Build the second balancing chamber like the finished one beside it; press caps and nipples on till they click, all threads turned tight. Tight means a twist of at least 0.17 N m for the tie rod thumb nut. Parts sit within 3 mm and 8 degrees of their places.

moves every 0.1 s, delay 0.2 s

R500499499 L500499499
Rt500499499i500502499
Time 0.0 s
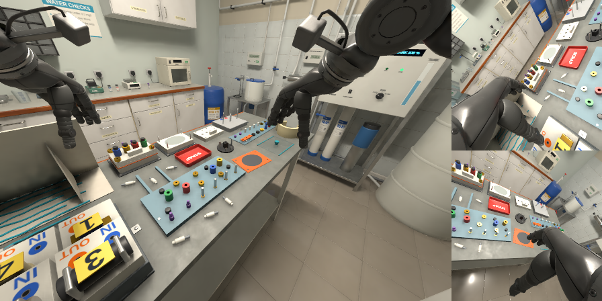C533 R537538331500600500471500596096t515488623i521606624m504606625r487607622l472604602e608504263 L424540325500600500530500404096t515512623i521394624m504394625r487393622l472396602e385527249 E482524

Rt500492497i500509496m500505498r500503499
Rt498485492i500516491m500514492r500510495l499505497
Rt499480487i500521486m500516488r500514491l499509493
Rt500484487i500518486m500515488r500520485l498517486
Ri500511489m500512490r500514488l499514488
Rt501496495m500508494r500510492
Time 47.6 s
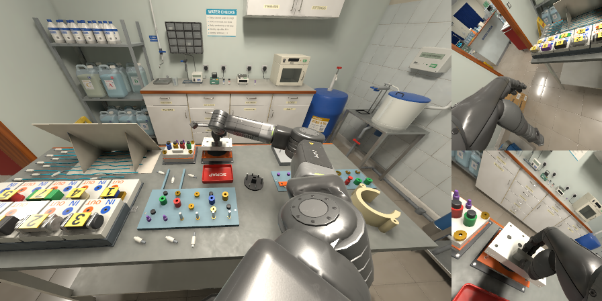C538 R490615410500600510497490599007t515537623i522559626m506558626r490542556l478542551e563572347 L363540175500600500574500433096t515512623i521394624m504394625r487393622l472396602e415549121 E452538

R500498499
hold
R501498499
R501498500501500500500t504538479i496473486m499474483r499501500
hold
hold
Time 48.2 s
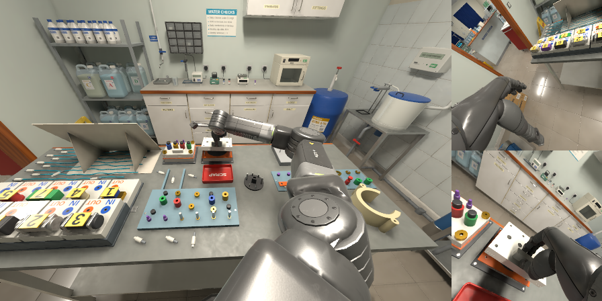C538 R490615410500600510496490599007t515537623i522559626m506558626r490542556l478542551e563572347 L363540175500600500574500433096t515512623i521394624m504394625r487393622l472396602e415549121 E452538

Ri495474487
R500499499503499500500
R500500499506499500500
R500501499509499500500
R500500499509499500500
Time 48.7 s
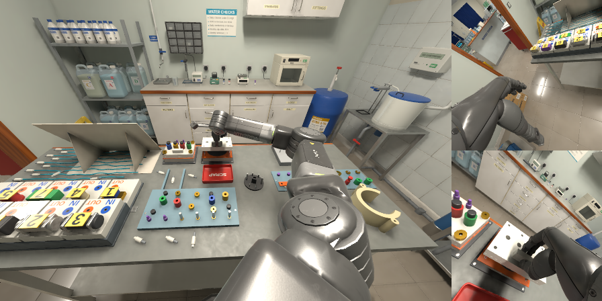C538 R490615410500599511496489599007t515536623i523558626m506558626r490543556l478542551e564572347 L363540175500600500574500433096t515512623i521394624m504394625r487393622l472396602e415549121 E452538

R500500499507499500500
R499499500
hold
hold
hold
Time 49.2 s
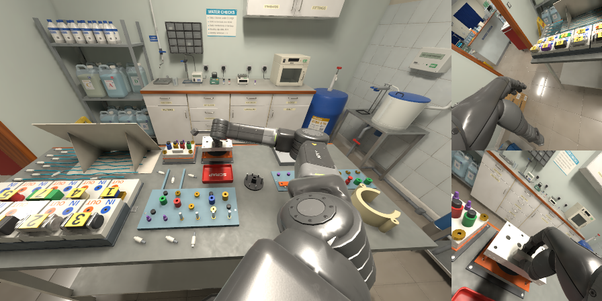C538 R490616410500597523494477597007t514536623i523558626m506558626r490543556l478542551e566572346 L363540175500600500574500433096t515512623i521394624m504394625r487393622l472396602e415549121 E452538

R499500500500501500500
R499502499500502500500
R499503499500502500500
R500503500
R500502500
R500501500501500500500t504538479m498473482
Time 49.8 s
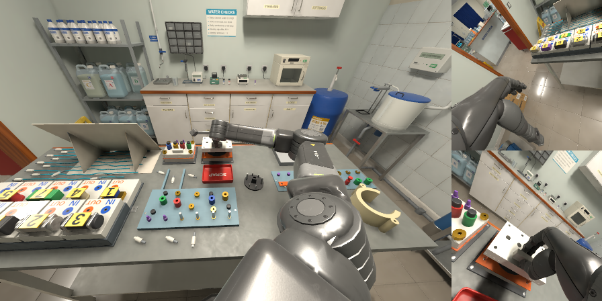C538 R490617410500597522496478597007t514536623i523558626m506558626r490543556l478542551e565573346 L363540175500600500574500433096t515512623i521394624m504394625r487393622l472396602e415549121 E452538

R500503500
R500505500e499498501
hold
hold
hold
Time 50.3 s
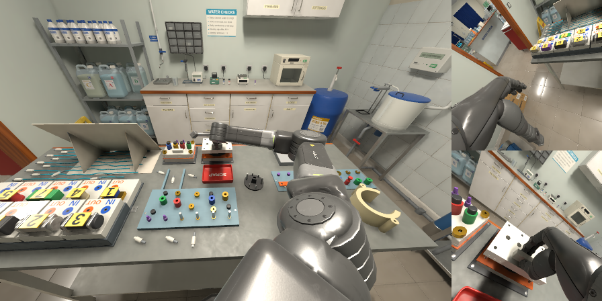C538 R490620410500597523497477597007t514536623i523558626m507558626r490543556l478542551e565573346 L363540175500600500574500433096t515512623i521394624m504394625r487393622l472396602e415549121 E452538

R500503500
R500509500
R500513500
R500512500
R500508500
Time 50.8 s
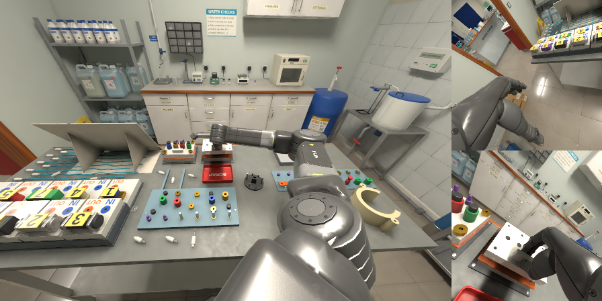C538 R490622410500597523497477597007t514536623i523558626m507558626r490543556l478542551e565573346 L363540175500600500574500433096t515512623i521394624m504394625r487393622l472396602e415549121 E452538

R499503500
R499501500
R500501500500500500500t503530486i497480491m498479486
R500501500t501511497i499493498m499492497
Rt500499500i500501500m500501500
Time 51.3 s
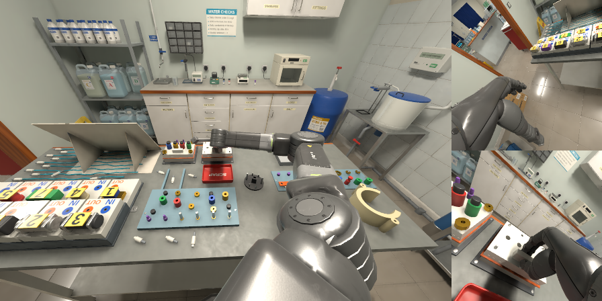C538 R490626410500597523497477597007t514536623i523558626m507558626r490543556l478542551e565575346 L363540175500600500574500433096t515512623i521394624m504394625r487393622l472396602e415549121 E452538

Rt500499500i501501500
R500501500t500498499i500501499m500501499
Ri500502499m500501499
Rt500494500i500505499m500506499r500499501l500499501
Rt500489501i500510500m500510499r500499502l500500503
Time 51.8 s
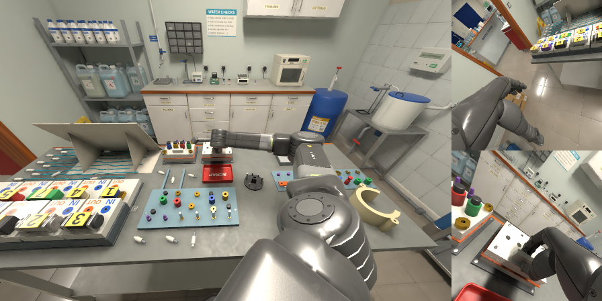C538 R490627410500597523497477597012t514534623i523561626m507561626r490543556l478542551e565575346 L363540175500600500574500433096t515512623i521394624m504394625r487393622l472396602e415549121 E452538

Rt501487502i501507500m500508499r500498506l500499503
Rt501488502m500503500r500499504l501498506
Rt501496501i501500500r501497504l501499503
Rt500502500r501498503l500500503
Rt500504500r500499503l501500502
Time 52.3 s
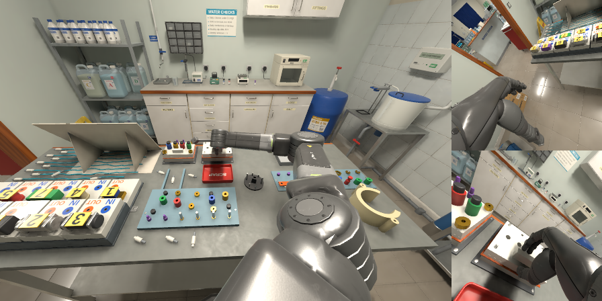C538 R490627410500597523497477597034t515521624i523569625m507570625r490541561l478540556e565575346 L363540175500600500574500433096t515512623i521394624m504394625r487393622l472396602e415549121 E452538

Rl500500502
hold
Rr500501501l500500501
Rr500501501
Rr500501501
Rr500500501l501499501
R500497500r500500501
R500485498
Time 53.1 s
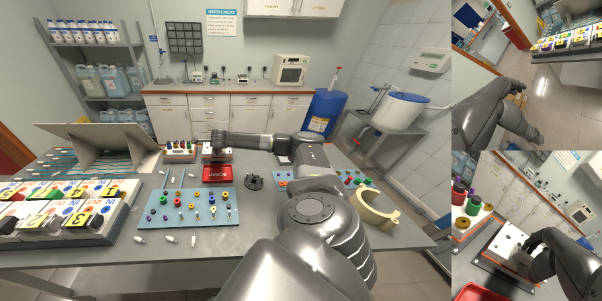C538 R490627410500597523497477597030t515524624i524569625m507569625r490540565l478540559e565575346 L363540175500600500574500433096t515512623i521394624m504394625r487393622l472396602e415549121 E452538

R500473496500499500500t500499500i500501500m500501500
R500473490500493499500
R500481483499487498500
R500490478498482498500
R500496476498480498500
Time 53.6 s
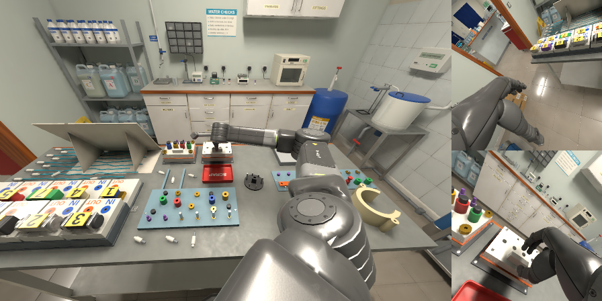C538 R490618406499597523490477597032t515524624i524570625m507570625r490540566l479539560e567572346 L363540175500600500574500433096t515512623i521394624m504394625r487393622l472396602e415549121 E452538

R501499474498480498500
R500500473498480498500
R500500474498481498500
R500500473498480497500
R500500473498480498500
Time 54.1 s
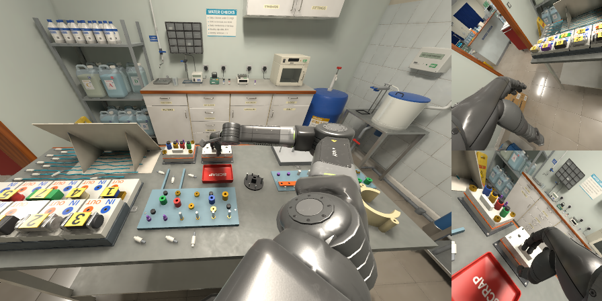C538 R490616393496598519456481588032t515523624i524570625m507570625r490540566l479539560e578565341 L363540175500600500574500433096t515512623i521394624m504394625r487393622l472396602e415549121 E452538

R500500474498480498500
R500500474498481498500
R500500474498480498500
R499500473498480498500
R499500474498480498500
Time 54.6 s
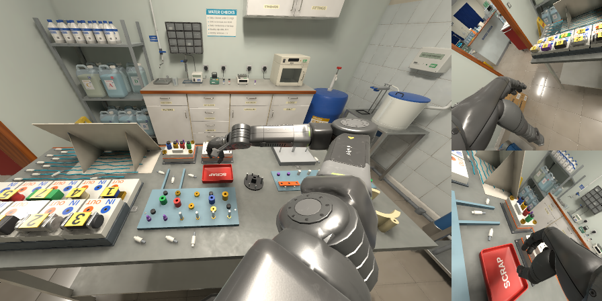C538 R490616378494599514427486567032t515523624i524570625m507570625r490540566l479539560e585558336 L363540175500600500574500433096t515512623i521394624m504394625r487393622l472396602e414549121 E452538

R500500474498481497500
R500500475498481497500
R499500474498480498500
R499500474498480498500
R500500473498480498500
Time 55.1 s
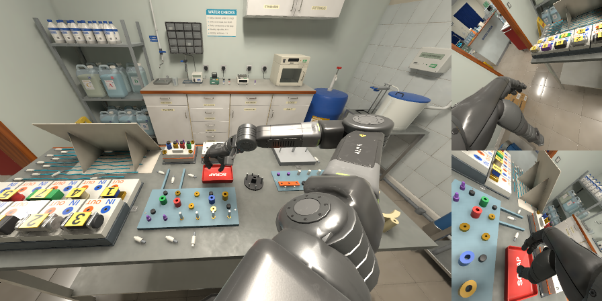C538 R490616364494599510408491538032t515523624i524570625m507570625r490540566l479539560e589554333 L363540175500600500574500433096t515512623i521394624m504394625r487393622l472396602e414549121 E452538

R500500474498480498500
R499500474498480497500
R499500474498480497500
R499499474498480498500
R499500474498480498500
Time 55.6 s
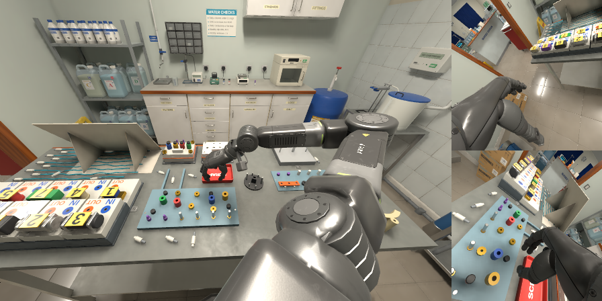C538 R490616349496600504400496503032t515523624i524570625m507570625r490540566l479539560e590552332 L363540175500600500574500433096t515512623i521394624m504394625r487393622l472396602e414549121 E452538

R499501475499480498500
R500504477499480498500
R500509479498482498500
R499516482498486498500
R499521488499492498500
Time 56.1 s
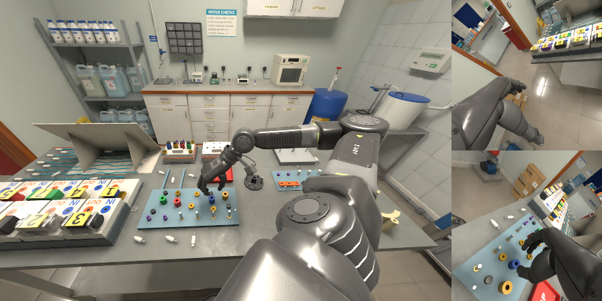C538 R490617336498600501405499467032t515523624i524570625m507570625r490540566l479539560e588555334 L363540175500600500574500433096t515512623i521394624m504394625r487393622l472396602e414549121 E452538

R500522493
R500515498
hold
hold
hold
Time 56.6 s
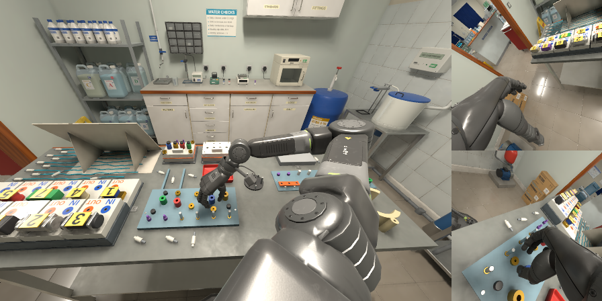C538 R490626331500600500409500458032t515523624i524570625m507570625r490540566l479539560e585559336 L363540175500600500574500433096t515512623i521394624m504394625r487393622l472396602e415549121 E452538

R499500501
R499501501
R499508499
R499515498
R499519499
R499520501t500503500i500497500m500497500
R499518501t500509500i500492500m500491500
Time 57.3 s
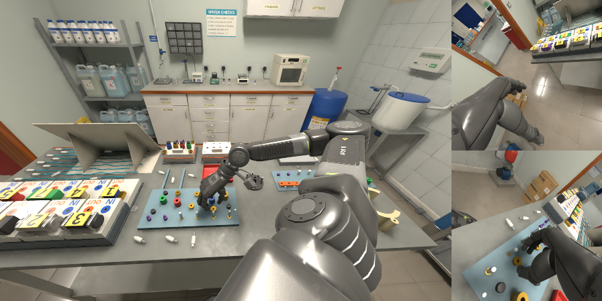C538 R490630330500600500409500458032t515523624i524570625m507570625r490540566l479539560e584560337 L363540175500600500574500433096t515512623i521394624m504394625r487393622l472396602e414549121 E452538

R500515501t500508500m500493500
R500509501t500506499i499498499m500497499r500500499l500500499
Rt500508498i499497499m500497498r500500497l500500497
Rt500506498i500498499l501500497
Rr500500497
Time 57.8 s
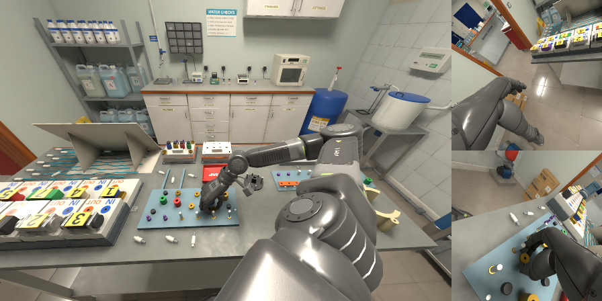C538 R490637330500600500409500458018t515531624i523564625m507564625r490540566l479539560e583563338 L363540175500600500574500433096t515512623i521394624m504394625r487393622l472396602e415549121 E452538

Rt500503499r500500497l501500497
hold
Rr500500497
Rr500501498l500501498
hold
R499501502
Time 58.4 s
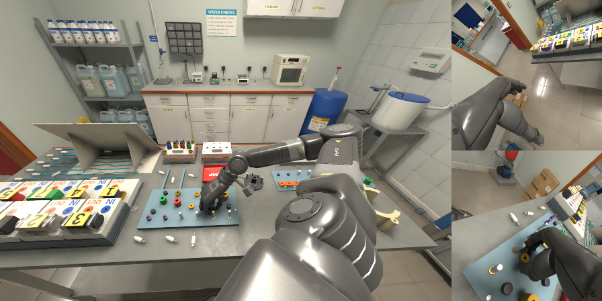C538 R490637330500600500409500458017t515531624i524563625m507563625r490540560l479539555e583563338 L363540175500600500574500433096t515512623i521394624m504394625r487393622l472396602e415549121 E452538

Rm499498500r499501499l500501499
hold
Rt501505499i499498500r500501499
Rt500504500r500501499
Rt500504499
R500493501t500505499i499497499
R500480501t500506498m500498499r500501499l500500499
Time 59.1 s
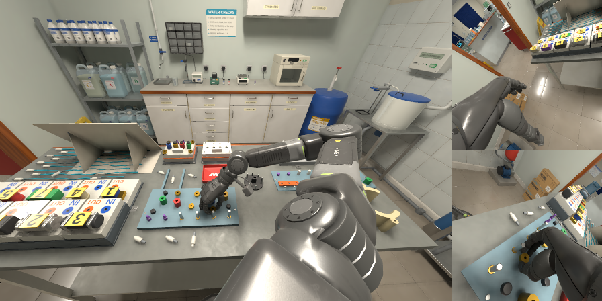C538 R489637330500600500409500458016t515532624i524563625m506563625r490541558l479541553e582563338 L363540175500600500574500433096t515512623i521394624m504394625r487393622l472396602e414549121 E452538

R500465504t500505499
R501455509t500504499i500498499
R503457520500503500500
R505469533500510500500r500500501l501500501
R506482545499515500500t500505499i500497500
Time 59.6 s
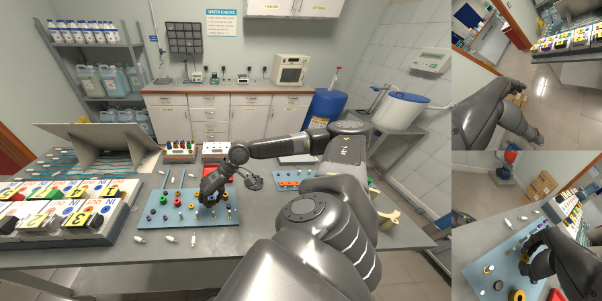C538 R490625332500600500409500458016t515532624i523563625m506563625r490542557l478541552e585559336 L363540175500600500574500433096t515512623i521394624m504394625r487393622l472396602e415549121 E452538

R507493551499517500500t500506498r499500500l500501500
R508498554500516500500t500505499
R508500554500516500500t500503499i499498499r500500499
R508500553500515500500m501498500l501499500
R508500553500516500500r500500501
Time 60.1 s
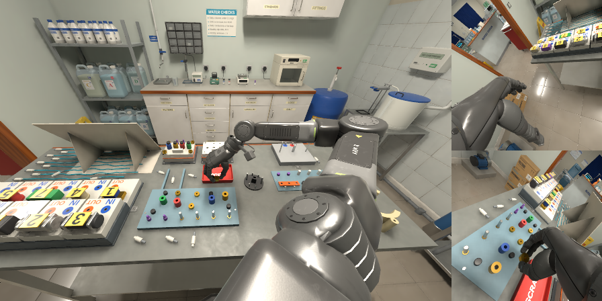C538 R494616354500600500402500481016t515532624i524563625m506563625r490542558l478542552e587555334 L363540175500600500574500433096t515512623i521394624m504394625r487393622l472396602e414549121 E452538

R508500553501516500500t500505499
R507500554501516499500t500506498i500497499m500498499r499500500
R507500554501516499500t500507498m500497499r500500499l500501499
R507500554501516500500t500506499m500498499
R508500553501515500500m500497499r500501499e484510511
